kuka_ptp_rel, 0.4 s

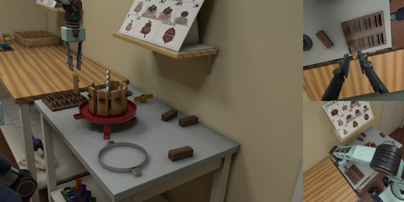R joints -44 28 -19 98 11 56 106, 465 246 164, 0 0 -100, -100 -8 0, 26. Torso joints 294. Base. Camera 19 -1106 550, 51 77 -37, 84 -54 5

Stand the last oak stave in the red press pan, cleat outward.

PTP_REL {A1 0.59, A2 3.24, A3 0.85, A4 1.87, A5 1.43, A6 -4.95, A7 -0.49}
